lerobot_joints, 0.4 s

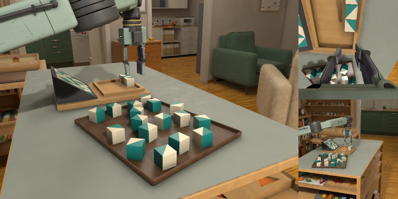R joints 15 107 -89 77 -74 95 -31, 765 247 97, 1 0 -100, 100 6 1, 40. Torso joints 578. Base. Camera 472 -538 272, 38 86 -33, 91 -41 -2
{"j1.pos": 15.0, "j2.pos": 107.0, "j3.pos": -89.0, "j4.pos": 76.6, "j5.pos": -73.9, "j6.pos": 94.5, "j7.pos": -30.9, "grip.pos": 33, "t1.pos": 578.1, "forward.pos": 0.0, "left.pos": 0.0, "turn_left.pos": 0.0}

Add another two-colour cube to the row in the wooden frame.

{"j1.pos": 28.4, "j2.pos": 106.9, "j3.pos": -86.5, "j4.pos": 85.7, "j5.pos": -73.6, "j6.pos": 94.7, "j7.pos": -38.4, "grip.pos": 33, "t1.pos": 578.1, "forward.pos": -0.1, "left.pos": -0.1, "turn_left.pos": 0.0}
